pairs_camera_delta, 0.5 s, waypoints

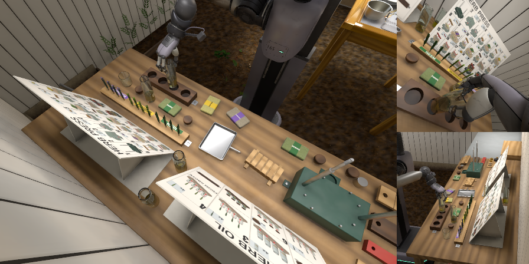R -107 -245 727, 0 49 87, -77 56 -31, 32, tips 13 17 104, 21 61 105, 5 62 105, -9 35 47. Base. Camera 652, 0 -49 -87

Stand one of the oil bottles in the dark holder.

position x=+2 y=+8 z=+12 rotation rx=+0.0 ry=-2.4 rz=-4.5 grip=-14 thumb thumb_x=+2 thumb_y=+27 thumb_z=-8 index index_x=-2 index_y=-14 index_z=-3 middle middle_x=+0 middle_y=-14 middle_z=-4 ring ring_x=+0 ring_y=+0 ring_z=+0 | base forward=+0 left=+0 turn_left=+0.0
